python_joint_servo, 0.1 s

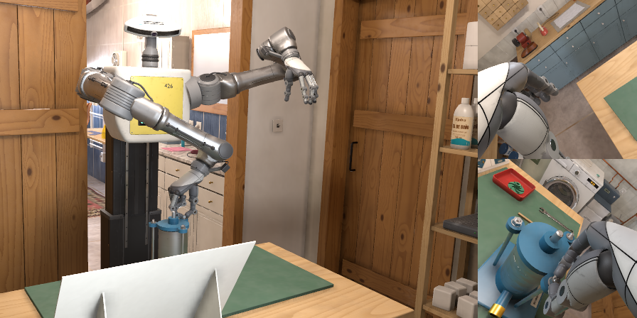R joints 85 27 -99 88 -99 99 -11, 522 -91 183, 0 0 -100, 1 -100 0, 1, tips 18 38 122, 19 63 123, 7 48 68, -11 46 60. L joints 69 97 -40 136 86 -79 62, 521 341 553, 0 0 -100, -100 0 0, 104, tips 9 10 133, 25 -112 135, 7 -113 135, -11 -113 131. Torso joints 933. Base. Camera 1878 -829 626, -81 56 -16, 56 83 4
right.servo_j([1.488, 0.470, -1.726, 1.539, -1.720, 1.735, -0.195])
right.gripper.move(0.001)
right.move_thumb(0.018, 0.038, 0.122)
right.move_index(0.019, 0.063, 0.123)
right.move_middle(0.007, 0.048, 0.068)
right.move_ring(-0.011, 0.046, 0.060)
left.servo_j([1.200, 1.696, -0.697, 2.380, 1.499, -1.386, 1.080])
left.gripper.move(0.104)
left.move_thumb(0.009, 0.010, 0.133)
left.move_index(0.025, -0.112, 0.135)
left.move_middle(0.007, -0.113, 0.135)
left.move_ring(-0.011, -0.113, 0.131)
torso.move(0.933)
base.move(0.000, 0.000, 0.000)

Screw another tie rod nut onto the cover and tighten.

right.servo_j([1.427, 0.464, -1.674, 1.351, -1.505, 1.779, 0.093])
right.gripper.move(0.000)
right.move_thumb(0.018, 0.047, 0.120)
right.move_index(0.020, 0.056, 0.120)
left.servo_j([1.199, 1.695, -0.697, 2.382, 1.497, -1.385, 1.083])
torso.move(0.934)
